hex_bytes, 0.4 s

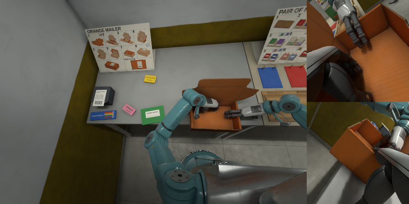R 369 817 218, -14 99 1, -99 -14 7, 96, tips 15 -36 106, 21 131 106, 4 131 108. L 204 810 262, 4 100 -8, -98 2 -20, 50, tips 14 -15 124, 21 -79 125, 4 -80 125. Base. Camera 1648, -14 91 38, 99 15 0

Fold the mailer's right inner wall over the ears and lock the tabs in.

7FA8624FD7D480E81300080089A8807FE8347D98007478938067D579D800800800798800800800800800800800800800800800800
